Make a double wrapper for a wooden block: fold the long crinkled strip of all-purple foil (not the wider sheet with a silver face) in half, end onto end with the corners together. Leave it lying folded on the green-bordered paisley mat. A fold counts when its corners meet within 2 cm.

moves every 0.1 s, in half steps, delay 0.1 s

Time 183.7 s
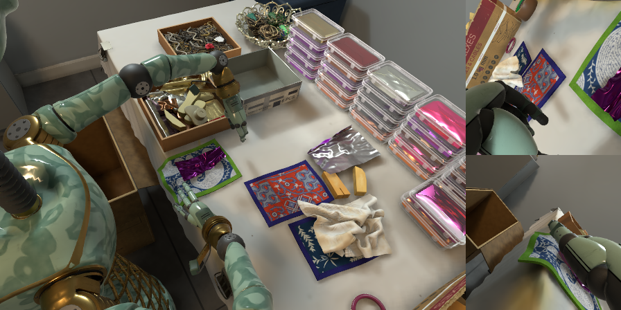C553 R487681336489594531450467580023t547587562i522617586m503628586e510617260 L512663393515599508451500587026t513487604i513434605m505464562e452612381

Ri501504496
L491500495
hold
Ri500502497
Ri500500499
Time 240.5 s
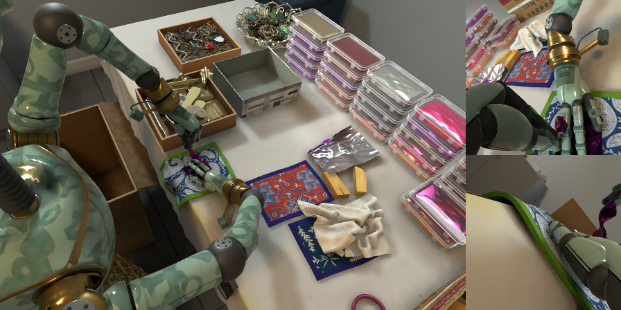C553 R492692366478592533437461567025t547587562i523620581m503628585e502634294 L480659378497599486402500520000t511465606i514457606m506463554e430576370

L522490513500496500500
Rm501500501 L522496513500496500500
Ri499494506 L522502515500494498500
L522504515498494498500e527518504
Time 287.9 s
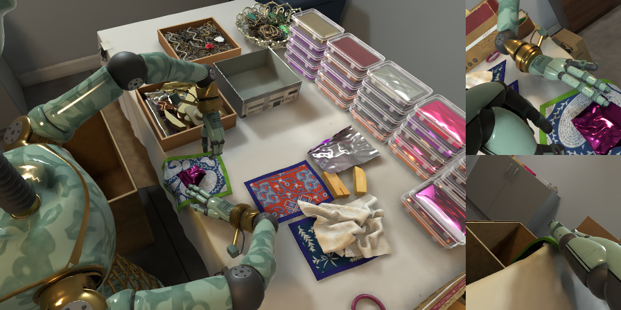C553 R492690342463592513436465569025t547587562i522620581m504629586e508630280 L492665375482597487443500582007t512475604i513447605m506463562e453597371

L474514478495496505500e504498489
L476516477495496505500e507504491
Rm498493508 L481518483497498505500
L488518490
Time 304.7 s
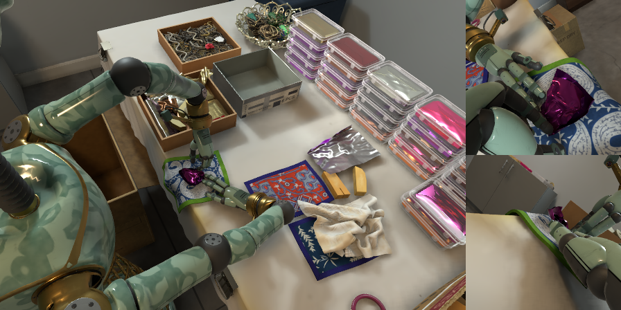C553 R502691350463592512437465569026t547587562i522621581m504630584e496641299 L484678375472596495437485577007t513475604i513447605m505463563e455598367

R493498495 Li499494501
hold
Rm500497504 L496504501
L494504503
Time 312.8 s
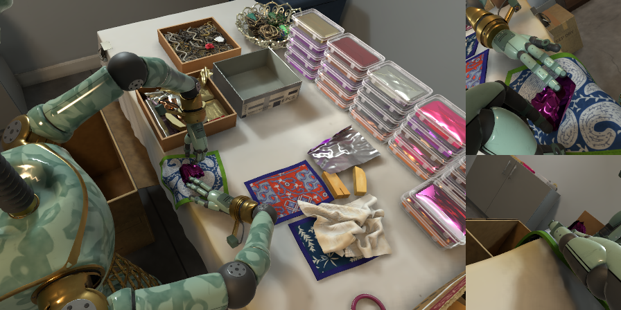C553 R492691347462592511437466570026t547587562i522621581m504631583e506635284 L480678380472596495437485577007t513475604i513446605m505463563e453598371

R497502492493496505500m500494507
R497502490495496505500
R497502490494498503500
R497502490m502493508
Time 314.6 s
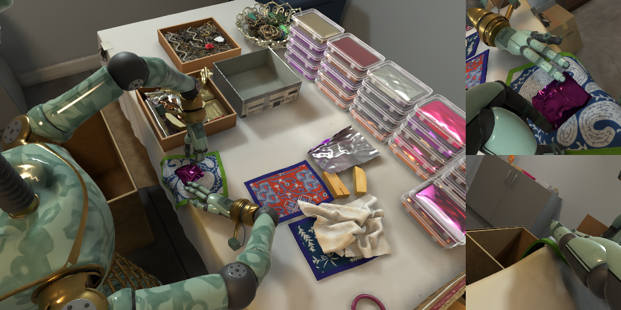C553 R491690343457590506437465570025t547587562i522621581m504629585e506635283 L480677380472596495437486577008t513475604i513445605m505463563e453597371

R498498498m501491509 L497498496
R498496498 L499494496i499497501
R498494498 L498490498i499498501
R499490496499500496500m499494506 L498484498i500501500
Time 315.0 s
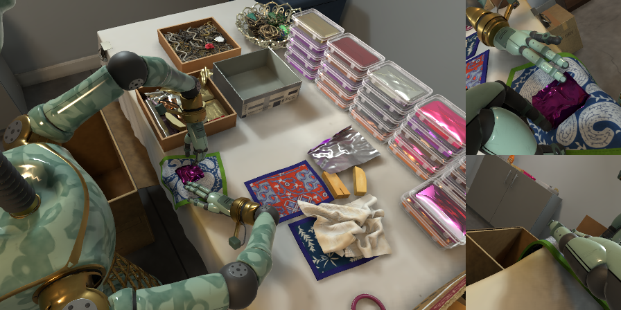C553 R491689344457590506437465570024t547587562i522621581m506626589e507634283 L480676380472596495437485577010t513475604i512441606m505463563e453596370

R501484492503502493500m498496504 L500478500i501504499
R502476486505504491500m498498501 L508474501497502496500i501505499
R507470479507504491500m499503497 L517470504495504491500
R514468470509504491500m499507494 L526468508490508487500
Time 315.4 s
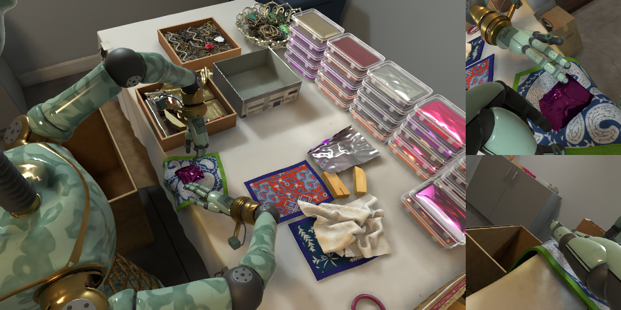C553 R492685342462592509437467570021t547587562i522621581m504621593e509629277 L482671380474596495438487577008t513475604i513445606m505463563e451595371

R517466463510504488500m500506494 L532470509488510486500
R515472465509504491500 L527476508490508489500
R510480474505504493500 L517482506495506491500
R504488485m500501499 L507492503497504494500
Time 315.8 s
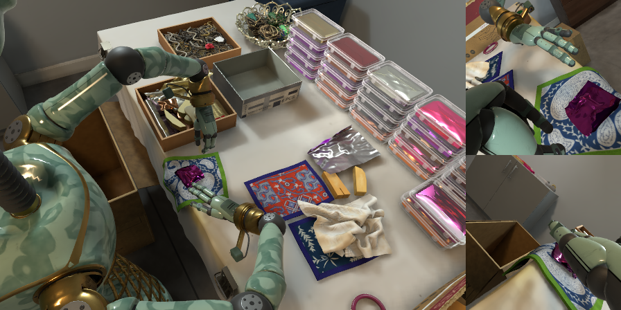C553 R496679335469594517437467570025t547587562i522621581m504628587e510624266 L488665382482598489442499582007t513475604i513446606m505463563e451598375

L500498500
hold
hold
R501496492502502498500 L495500493500502500500t500503501i500497500
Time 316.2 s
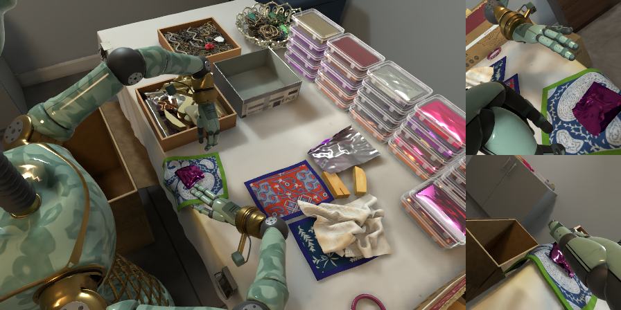C553 R497677334470594517437467570025t547587562i522621581m504629586e510623265 L489665383483598488444500583007t513475604i513446606m505463563e451598376

R503490481501508494500 L492500485500504500500t500511501i500489500
R503480469500514488500 L486500476500508500500t500519500i500481499
R506472459500520486500 L485502470500512500500t500525500i500476500
R509468450502524484500 L486502472500514500500t500522499i500479499e512502484
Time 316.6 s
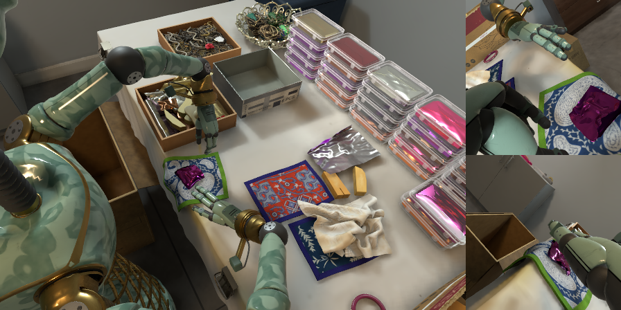C553 R498674330477595520440471575025t547587562i522621581m504629586e509618255 L488665380482598489447500585028t513488605i513432606m505463563e451596373

R508466448502524484500 L488506473500514500500t500516499i500486499
R508466446500524486500 L490508475498512502500i500493499
R510464444498522488500e466484432 L491510479498510502500
R511462440495520491500e462496433 L491510481498510502500
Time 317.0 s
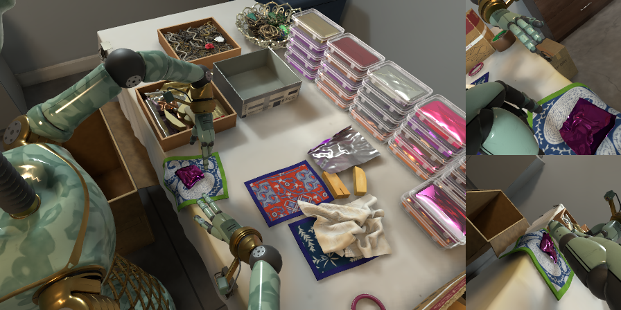C553 R501667318493597523452476585025t547587562i522621581m504629586e502612238 L486666374480597490456500590057t513508604i513413605m505463563e453596370

R510462434493520495500e456502436 L491510481499512504500
R508464434493520497500e455514442 L491510481499512504500
R507466438493518497500 L491510483498510502500
R505474453494514499500 L492506489498506500500
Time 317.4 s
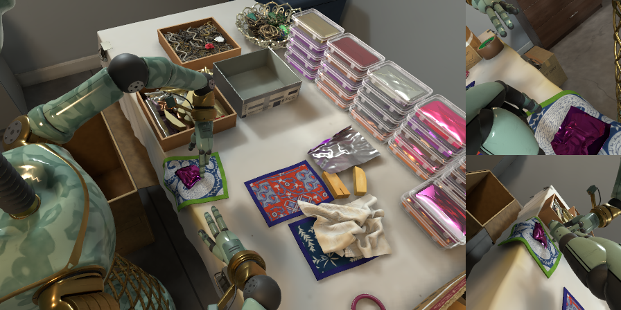C553 R504659304500598521465481592025t547587562i522621581m504629586e491616224 L484668370477597491464500593057t513508604i513413605m505463563e454597368

R502484471494508501500 L495504493500504500500
R500492488
R499498496
hold
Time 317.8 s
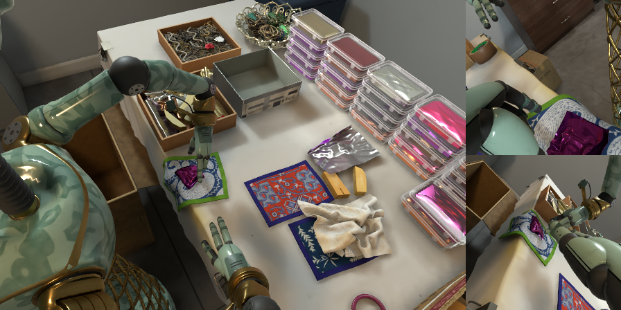C553 R505655298501598518470483594025t547587562i522621581m504629586e489618221 L484669368476597491467500594057t513508604i513413605m505463563e454597368

hold
L496500499
hold
hold
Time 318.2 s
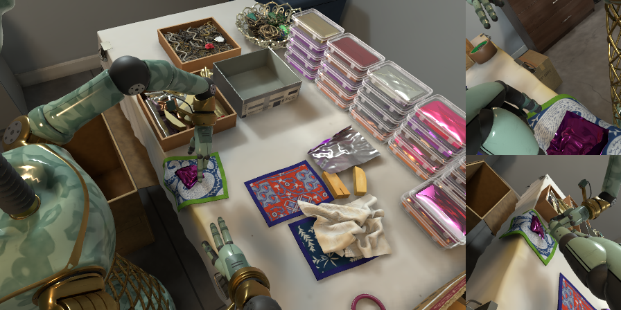C553 R505656298501598518470483594025t547587562i522621581m504629586e489618221 L484669368476597491466500594057t513508604i513413605m505463563e454597368

hold
hold
hold
L496500503
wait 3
L496506501
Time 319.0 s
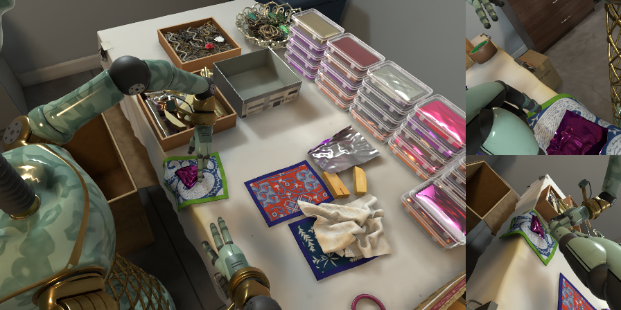C553 R505656298501598518470483594025t547587562i522621581m504629586e489618221 L484669369476597491466500594057t513508604i513413605m505463563e454597368

L496512501
L496520501
L496528499
L498528498
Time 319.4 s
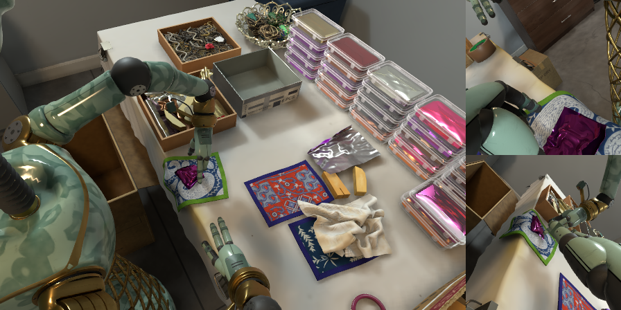C553 R505656298501598518470483594025t547587562i522621581m504629586e489618221 L484673369476597491466500594057t513508604i513413605m505463563e455600369

L498526500
L496520501
L496514501
L498508502500498500500
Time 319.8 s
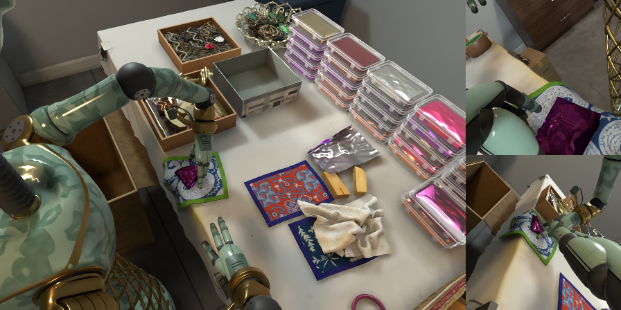C553 R505656298501598518470483594025t547587562i522621581m504629586e489618221 L484678369476597491467500594057t513508604i513413605m505463563e456603370

L501506504500496500500
L499504508500492498500
L500504514499486496500
L503504520501482496500
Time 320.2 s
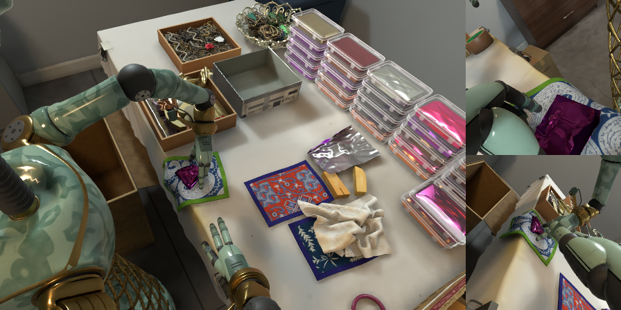C553 R505656298501598518470483594025t547587562i522621581m504629586e489618221 L484678369477597490462500593058t514508604i513413605m505463563e455603371

L505504521501480496500t498500500
L507504519501480496500t497500500
L509504521501482496500
L513502522501484494500
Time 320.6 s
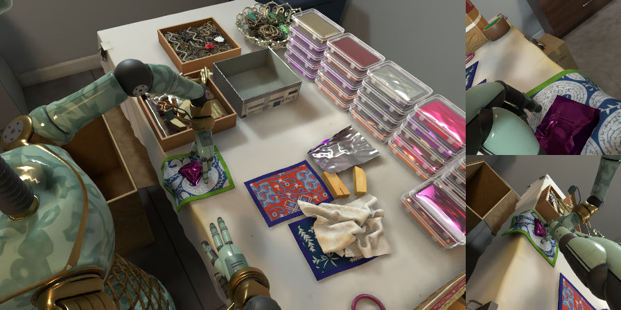C553 R505656298501598518470483594025t547587562i522621581m504629586e489618222 L486678373481598489449500586058t515509604i513413605m505463563e454602374

L517504522503486493500t496499500
L521504521505490491500
L528502524506492489500
L534502525510494486500t495498500e508518501
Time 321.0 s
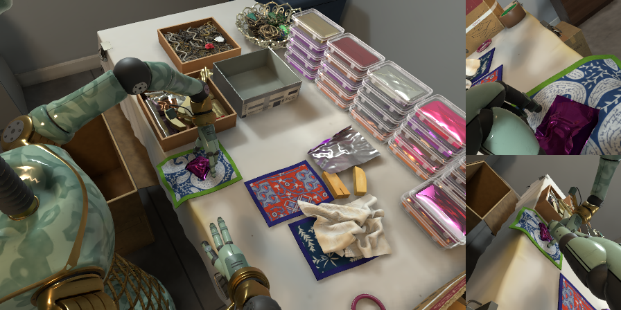C553 R505656298501598518470483594025t547587562i522621581m504629586e489618222 L491678378487599490441500581059t514509604i513413605m505463563e454604375

L540504524513498482500i499501500
L542504524515500478500
L544502526515500478500
L545504528517500475500t498497501
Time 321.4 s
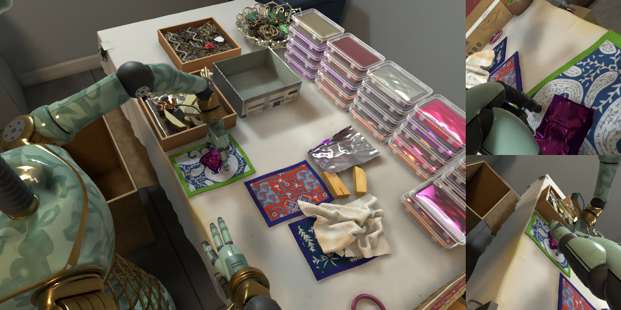C553 R505656298501598518470483594025t547587562i522621581m504629586e489618221 L501678384500600500440500580058t511510603i513414605m505463563e454607375

L542504526518500475500t500497501
L540502524517500475500
L535504521515500476500t501496501
L527504516513500482500t501497501
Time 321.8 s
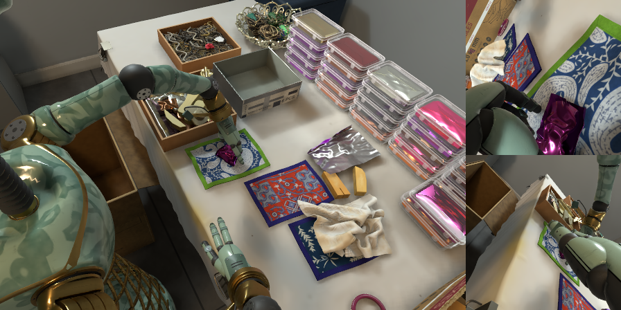C553 R505656298501598518470483594025t547587562i522621581m504629586e489618221 L511678390518598513440500580058t510509604i512413604m505463563e454609376

L516504512508500489500t502497501
L507504505503500493500i501500500
hold
L498502500500500498500t502497501
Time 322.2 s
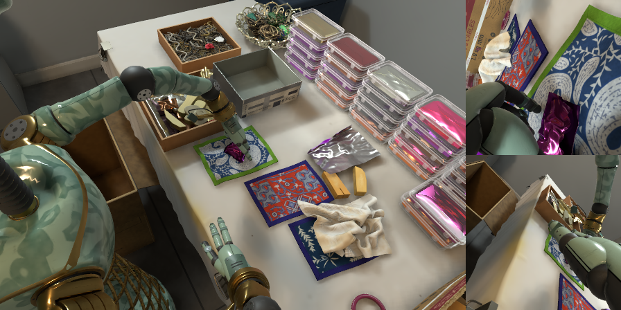C553 R505656298501598518470483594025t547587562i522621581m504629586e489618221 L515678392524595518440500580057t511508604i513413604m505463563e455609377

hold
hold
L498500500t502497501i500501500
L496494501i500502500
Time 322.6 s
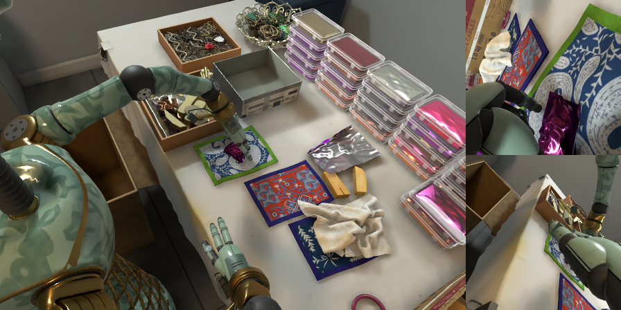C553 R505656298501598518470483594025t547587562i522621581m504629586e489618221 L515678392525595519439500580057t512508604i513414604m505463563e454609377

L496482499i500501500
L493470497498500500500i500499500
L485464492495502507500t500501499
L478464485492504511500t499502499
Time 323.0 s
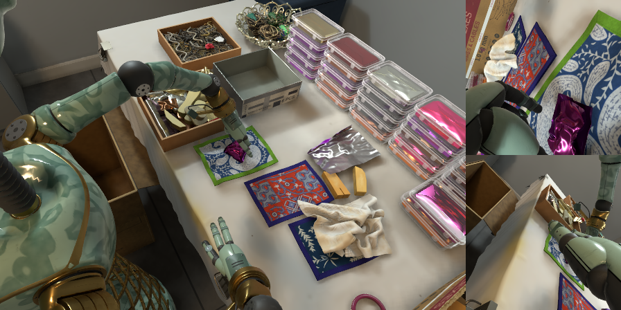C553 R505656298501598518470483594025t547587562i522621581m504629586e489618221 L514673391523596517440500580055t514506605i513414604m505463563e454605376

L468474478488506516500
L460484474483508523500
L453494471482510527500t500501500e509508493
L451502469482510527500
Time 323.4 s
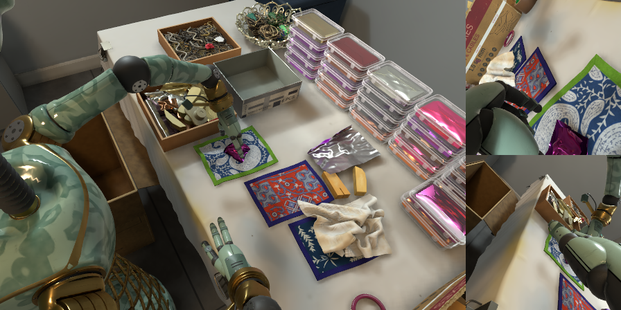C553 R505656298501598518470483594025t547587562i522621581m504629586e489618221 L506669385507600505445500583057t513508604i513413604m505463563e454602374

L450510465482510527500
L451514467485508524500
L460512476489506518500
L473506484494504511500
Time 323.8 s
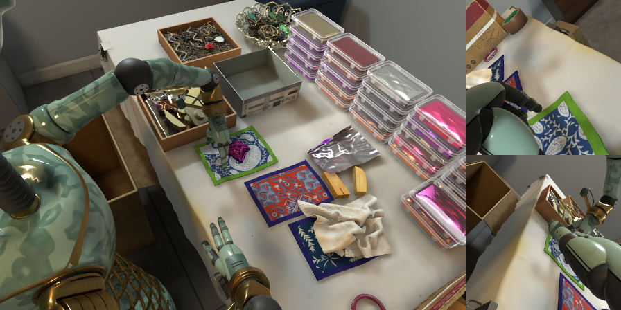C553 R505656298501598518470483594025t547587562i522621581m504629586e489618221 L496671378490599494450500587057t513508604i513413604m505463563e454602373

L487504492497502505500
hold
L496500501
L496500501
hold
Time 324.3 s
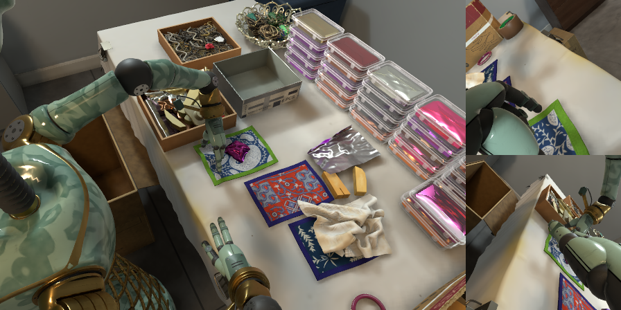C553 R505656298501598518470483594025t547587562i522621581m504629586e489618221 L494672377488599493451500587057t513508604i513413604m505463563e454602373

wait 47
L498504500
L498510502
L501518504502500498500
L503522504501500496500
L500522502501500496500
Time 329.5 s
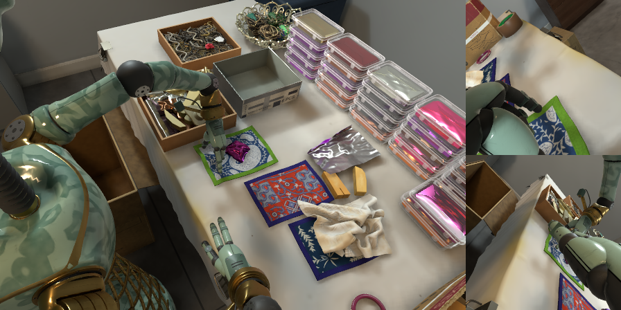C553 R505656298501598518470483594025t547587562i522621581m504629586e489618221 L495675378489599493451500587057t513508604i513413604m505463563e455605374

L500518502
L500514502502500498500
L503510504
L509504505503500493500
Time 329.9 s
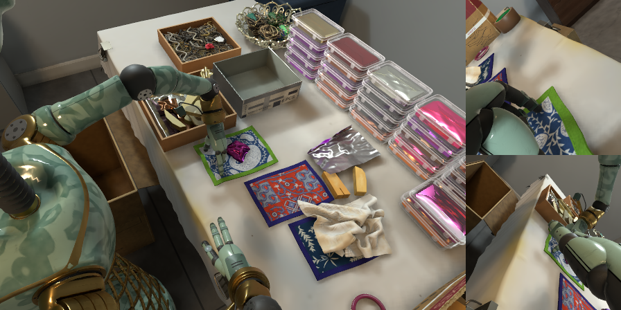C553 R505656298501598518470483594025t547587562i522621581m504629586e489618221 L496678379490599494451500587057t513508604i513413604m505463563e455608375

L514504510505498491500
L522504513508498487500i499500500
L529502516510498484500t498499500
L533502519509498482500
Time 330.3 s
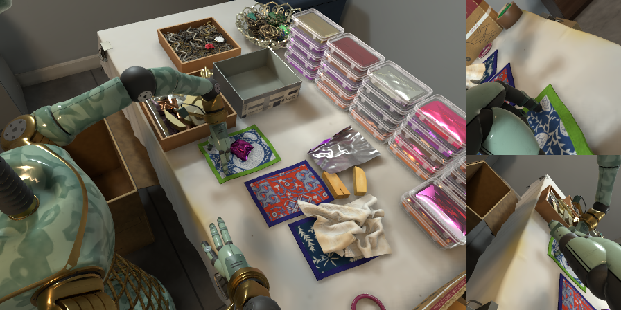C553 R505656298501598518470483594025t547587562i522621581m504629586e489618221 L501678381498600499450500587059t514509604i513413604m505463563e455609375

L535504519511496480500
L535504519513496478500t498499500
L535502519513498476500
L533504517513498478500t498498500i500502500
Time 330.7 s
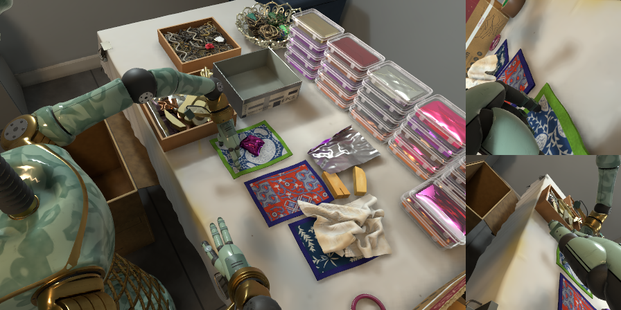C553 R505656298501598518470483594025t547587562i522621581m504629586e489618221 L510678385513599508448500585059t513509603i512412604m505463563e455611376

L531504516513496480500
L524504515511498482500
L518504511508498485500t500498501i500502501e504512497
L509502507505498491500t501498500i501504501
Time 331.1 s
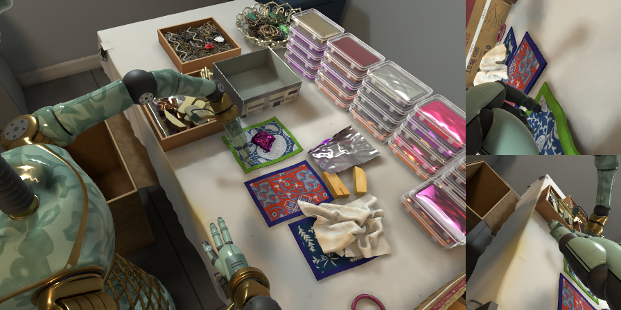C553 R505656298501598518470483594025t547587562i522621581m504629586e489618221 L517679389526595516447500585057t511508603i512413604m505463563e456612376

L505502505503500495500i501506501
Lt502498500i501506502
L498504500502500498500t502498500i501506502
Lt502497501i501507502
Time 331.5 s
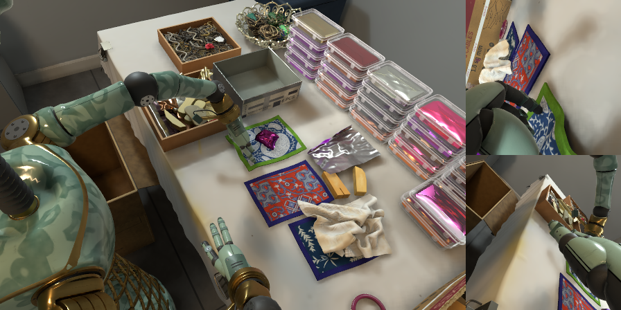C553 R505656298501598518470483594025t547587562i522621581m504629586e489618221 L518678390530594518447501585055t512507603i513417605m505463563e456612376

L496504501i500507501
hold
Li501506501
L494500501i501505501
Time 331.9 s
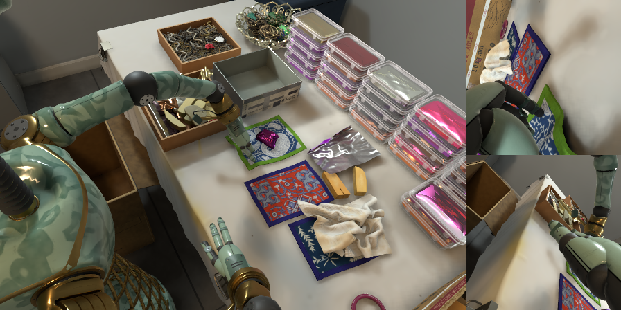C553 R505656298501598518470483594025t547587562i522621581m504629586e489618221 L519678390530594518446501584051t513506604i512421606m505463563e456612376

L494494501t501498500i501505501
L496484501500500502500
L491472497t500501500
L487460494498500502500t499503500i500492499
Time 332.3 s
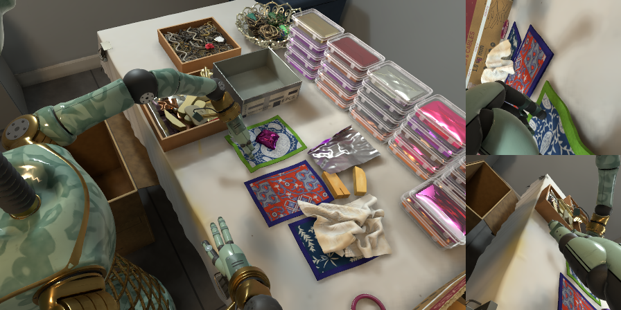C553 R506656298501598518470484594025t547587562i522621581m504629586e489618221 L518675390529594518446500584048t514504604i513425607m505463563e455609375

L481450493496498503500t499504500i500489498
L471446492497498505500i499490498
L458442490497498505500
L452440487497498505500
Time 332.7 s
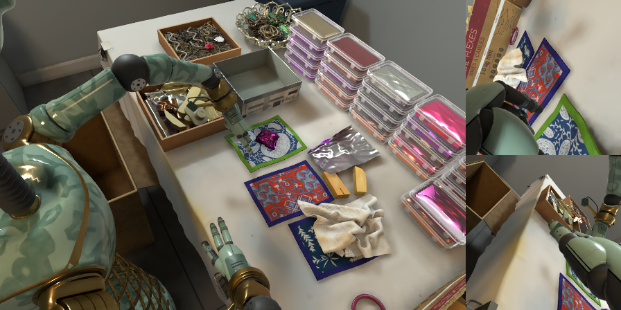C553 R505656298501598518470483594025t547587562i522621581m504629586e489618221 L512663388526595517445500584058t513509604i513413605m505463563e451597373

L450438487497498505500e474444478
L450438489497498505500
L450438489497496505500
L448438490497496505500
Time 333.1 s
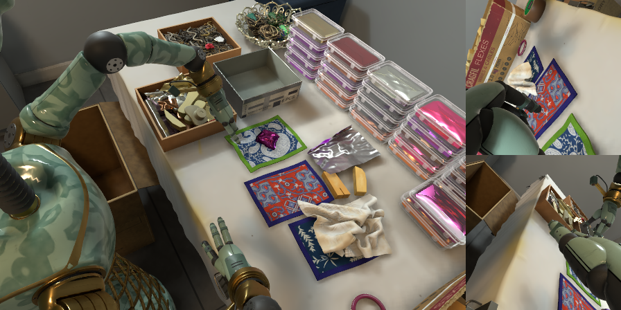C553 R505656298501598518470483594025t547587562i522621581m504629586e489618221 L502649385523596515443501582058t513509604i512413604m505463563e444583368

L448440490498496502500
L450444491498494502500
L459454494498494502500
L471470496500496500500e485484482
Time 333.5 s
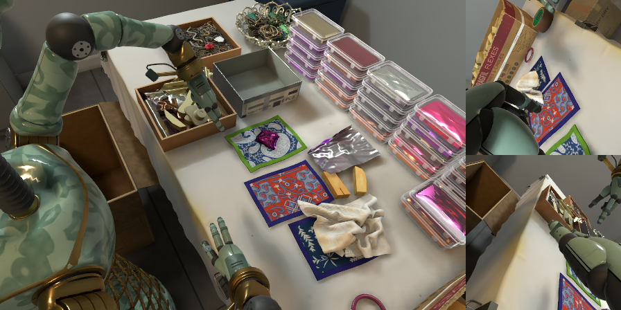C553 R505656298501598518470483594025t547587562i522621581m504629586e489618221 L492637383521597515440501580058t513509604i512413604m505463563e434574363

L482484499
hold
hold
hold
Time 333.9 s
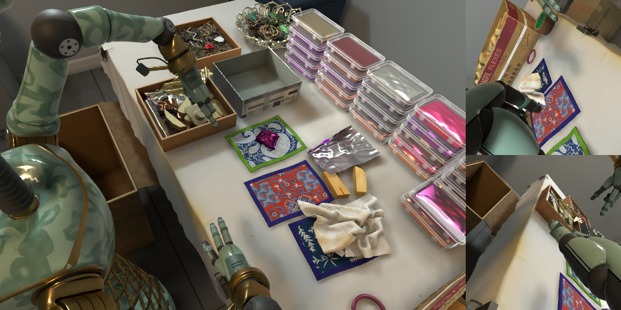C553 R505656298501598518470483594025t547587562i522621581m504629586e489618221 L490635383521597516439500579058t513509604i512413604m505463563e433573361

hold
hold
hold
hold
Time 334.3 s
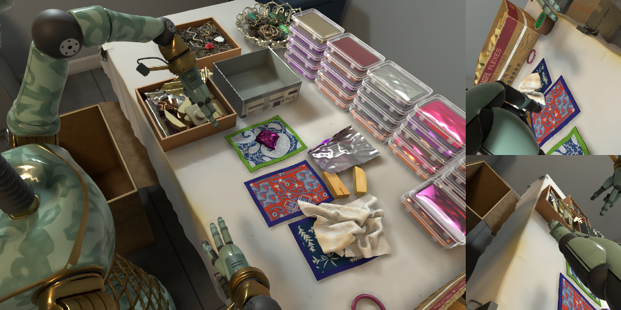C553 R505656298501598518470483594025t547587562i522621581m504629586e489618221 L490635383521597516439500579058t513509604i512413604m505463563e433573361

hold
hold
hold
hold
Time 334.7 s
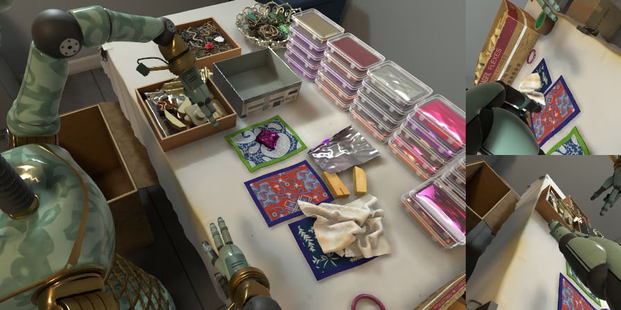C553 R505656298501598518470483594025t547587562i522621581m504629586e489618221 L490635383521597516439500579058t513509604i512413604m505463563e433573361

done
